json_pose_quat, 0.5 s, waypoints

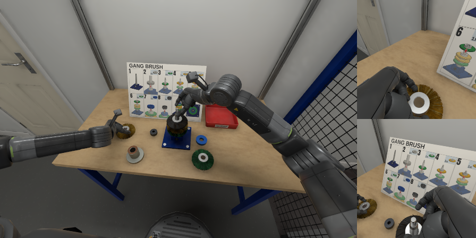R 486 67 203, -15 57 -81, 97 24 -1, 33, tips 15 14 125, 14 80 126, 6 44 74, -10 40 66, -21 39 59. L 486 352 27, 47 -30 -83, -53 -85 0, 33, tips 15 -13 124, 15 -79 125, 7 -43 74, -10 -40 66, -21 -39 59. Base. Head 7 46. Camera 79 12 576, 68 9 -73, 13 -99 0
{"right": {"position": [0.486, 0.067, 0.203], "rotation": [0.245, -0.587, -0.749, -0.186], "gripper": 0.033, "thumb": [0.015, 0.014, 0.125], "index": [0.014, 0.080, 0.126], "middle": [0.006, 0.044, 0.074], "ring": [-0.010, 0.040, 0.066], "little": [-0.021, 0.039, 0.059]}, "left": {"position": [0.486, 0.352, 0.027], "rotation": [0.083, 0.919, -0.265, 0.280], "gripper": 0.033, "thumb": [0.015, -0.013, 0.124], "index": [0.015, -0.079, 0.125], "middle": [0.007, -0.043, 0.074], "ring": [-0.010, -0.040, 0.066], "little": [-0.021, -0.039, 0.059]}, "base": [0.000, 0.000, 0.000], "head": [0.127, 0.799]}

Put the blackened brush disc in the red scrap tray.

{"right": {"position": [0.486, 0.068, 0.146], "rotation": [0.246, -0.580, -0.753, -0.191], "little": [-0.021, 0.040, 0.059]}, "left": {"position": [0.485, 0.352, 0.024], "rotation": [0.082, 0.919, -0.266, 0.278], "gripper": 0.030, "thumb": [0.014, -0.017, 0.124], "index": [0.016, -0.077, 0.125], "middle": [0.007, -0.043, 0.075], "ring": [-0.010, -0.040, 0.065], "little": [-0.021, -0.039, 0.060]}}
